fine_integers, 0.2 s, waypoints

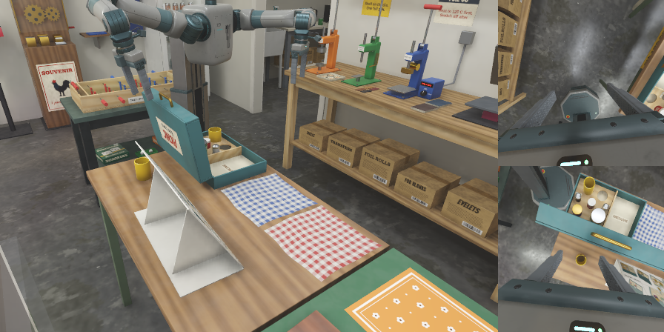R 210 -773 1137, 6 21 -97, 96 -29 0, 90. L 595 -90 1092, 0 0 -100, 0 -100 0, 128. Base. Camera 1106 -1729 1526, -37 79 -48, 90 43 2
21031,-77339,113729,-24042,-17845,-2689,8999,59530,-9011,109236,-31402,2,25,12800,0,0,0

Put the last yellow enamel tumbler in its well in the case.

20688,-79871,107581,-23203,-19021,-2435,8999,59521,-8976,109243,-31387,0,17,12800,1,2,-1
